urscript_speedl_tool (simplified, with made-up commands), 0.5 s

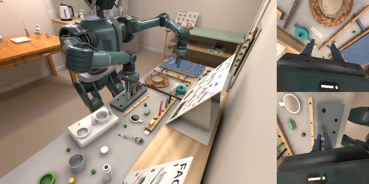R -38 500 704, -1 100 0, -94 -1 34, 10. L 307 442 970, 0 100 -1, 8 1 100, 54. Base. Camera 605, 2 59 81, 100 -4 0

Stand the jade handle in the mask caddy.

right: speedl(in_tool([0.000, 0.000, -0.005, 0.00, 0.00, -0.02]), a=5)
right: rq_move(199)
left: speedl(in_tool([0.000, 0.000, 0.000, 0.00, 0.00, 0.00]), a=5)
left: rq_move(130)
set_base([0.000, 0.000, 0.000])
